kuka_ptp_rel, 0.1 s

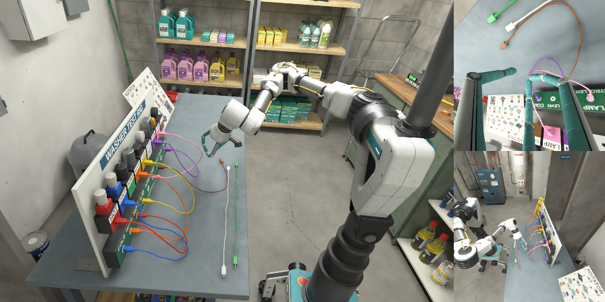R joints 95 51 -104 128 55 -96 37, 586 -265 130, 38 -36 -85, 73 68 4, 21, tips 0 -40 199, 5 2 198, -5 2 198. Torso joints 298. Base. Camera 395 642 783, 10 -81 -57, -99 -16 6

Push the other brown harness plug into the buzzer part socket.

PTP_REL {A1 -1.40, A2 1.05, A3 -0.31, A4 -0.93, A5 -0.51, A6 -0.21, A7 2.54}
GRIP(18.5)
